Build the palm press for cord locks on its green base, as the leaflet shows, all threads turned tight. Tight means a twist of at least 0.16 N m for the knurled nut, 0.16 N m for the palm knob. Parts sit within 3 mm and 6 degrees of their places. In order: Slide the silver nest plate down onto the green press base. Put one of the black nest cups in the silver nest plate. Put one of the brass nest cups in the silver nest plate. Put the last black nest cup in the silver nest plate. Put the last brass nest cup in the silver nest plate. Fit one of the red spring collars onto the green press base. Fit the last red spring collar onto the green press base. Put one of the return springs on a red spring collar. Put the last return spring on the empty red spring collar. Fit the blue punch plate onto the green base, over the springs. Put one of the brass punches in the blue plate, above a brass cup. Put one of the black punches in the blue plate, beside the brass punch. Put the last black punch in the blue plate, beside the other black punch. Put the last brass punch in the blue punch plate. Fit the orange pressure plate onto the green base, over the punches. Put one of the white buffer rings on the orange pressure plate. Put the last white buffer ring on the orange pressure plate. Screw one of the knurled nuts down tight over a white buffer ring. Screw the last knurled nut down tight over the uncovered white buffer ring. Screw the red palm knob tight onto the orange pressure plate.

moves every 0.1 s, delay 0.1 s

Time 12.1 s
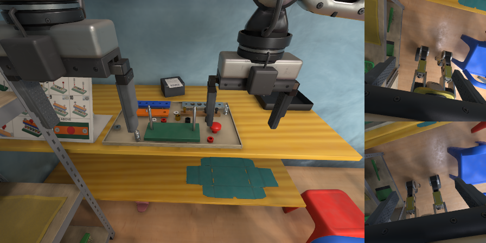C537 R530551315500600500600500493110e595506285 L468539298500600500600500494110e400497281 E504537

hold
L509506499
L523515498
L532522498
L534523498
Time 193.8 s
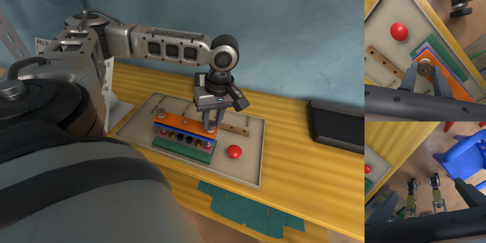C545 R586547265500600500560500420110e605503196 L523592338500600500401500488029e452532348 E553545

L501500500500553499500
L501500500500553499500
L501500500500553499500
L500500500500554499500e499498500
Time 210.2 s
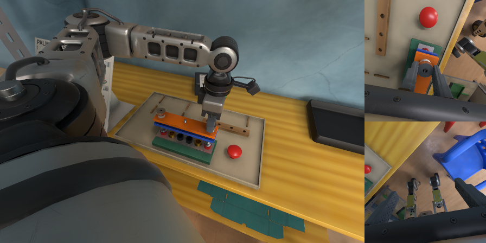C545 R586547265500600500560500420110e605503196 L523592338500600500458500409027e452532348 E553545

L500500500500554499500
L500500500501553499500
L500500500501553500500
L500500500500553499500
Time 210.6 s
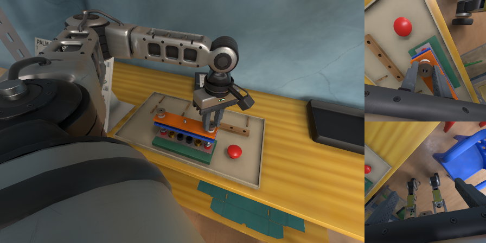C545 R586547265500600500560500420110e605503196 L523592338500600500405500468027e452532348 E553545

L500500500500553499500e499497500
L500500500501553499500
L500500500501553499500
L500500500500553500500
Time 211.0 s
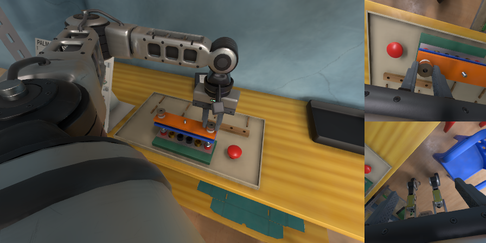C545 R586548265500600500560500420110e605504196 L523593338500600500411500546027e452532348 E553545

L500500500500553500500
L500500500500550499500
L500500500500531500500
L500500500500511500500
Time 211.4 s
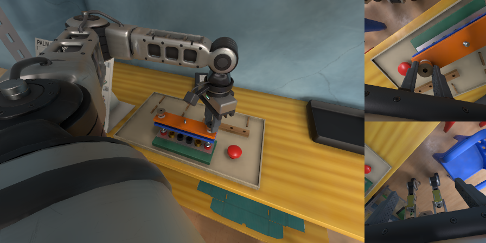C545 R586548265500600500560500420110e605504196 L523593338500600500465500594027e451533348 E553545

hold
hold
Re500500499 L500500500500477500512e499496500
L500500500500453500500
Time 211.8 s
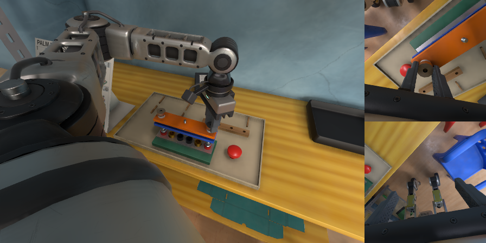C545 R586548265500600500560500420110e605504196 L523593338500600500465500594027e452533348 E553545

L500500500500445500500
L500500500500445500500
L500500500500445500500
L500500500500445500500
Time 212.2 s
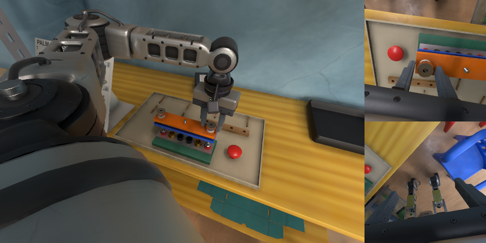C545 R586547265500600500560500420110e605503196 L523593338500600500408500538039e451533348 E553545

L499500500500445500500e499497501
L500500500499445500500
L500500500499445500500
L500500501500445500500
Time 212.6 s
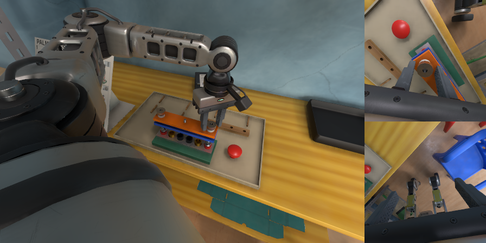C545 R586547265500600500560500420110e605503196 L523592338500600499410500457039e451532348 E553545

L500500500500445500500
L500500500499445500500
L500500500499445500500e501499500
L500500500500445501500
